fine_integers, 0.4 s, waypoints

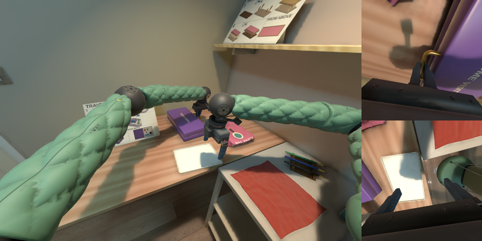R 519 -220 152, 0 0 -100, -98 -20 0, 110. L 943 -272 65, 25 7 -97, -29 96 0, 9. Base. Camera 150 -19 549, 83 -12 -54, -15 -99 0
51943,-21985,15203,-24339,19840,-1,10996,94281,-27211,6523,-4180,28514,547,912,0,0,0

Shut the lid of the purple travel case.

51999,-22027,15189,-24331,19843,30,10997,94208,-27113,5107,-4134,28559,528,0,1,8,1
